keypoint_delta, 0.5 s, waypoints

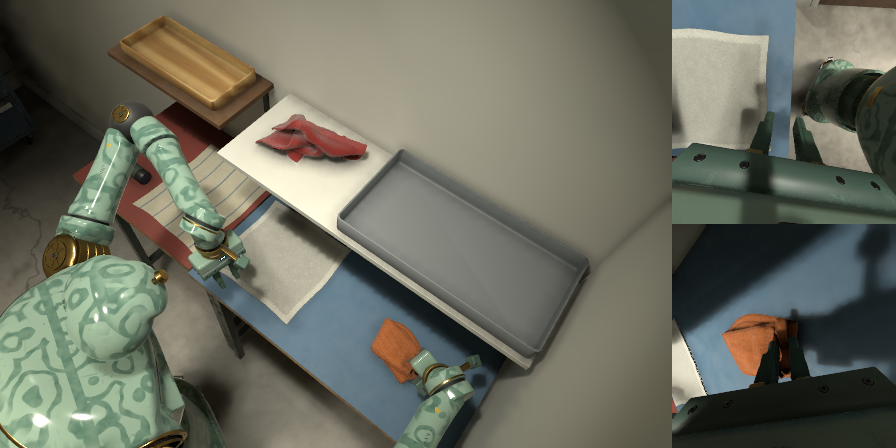R 260 1135 333, -3 89 46, 64 37 -67, 14. L -198 1044 507, 12 99 -11, -75 2 -66, 27. Base. Camera 1960, 4 84 54, 100 -5 0

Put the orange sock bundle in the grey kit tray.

R503489496505509496542511455 L500500500 B500500500
